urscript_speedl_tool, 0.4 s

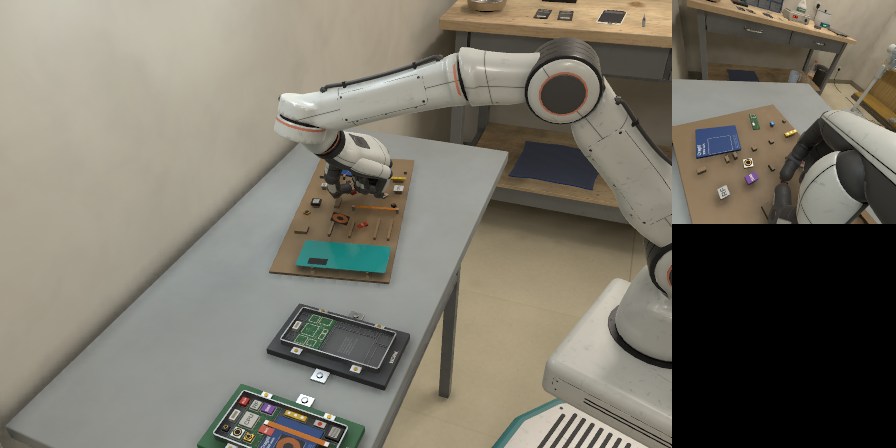R -1 681 1094, -13 95 27, 91 1 42, 0, tips 24 52 155, 26 79 157, 9 62 98, -14 58 87, -30 57 79. Base. Camera 706, -3 57 82, 100 5 0

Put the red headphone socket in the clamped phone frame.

speedl(in_tool([-0.117, -0.115, -0.100, 0.09, 0.00, -0.36]), a=5)
rq_move(255)
set_thumb([0.000, 0.000, 0.000])
set_index([0.000, 0.000, 0.000])
set_middle([0.000, 0.000, 0.000])
set_ring([0.000, 0.000, 0.000])
set_little([0.000, 0.000, 0.000])
set_base([0.000, 0.000, 0.000])
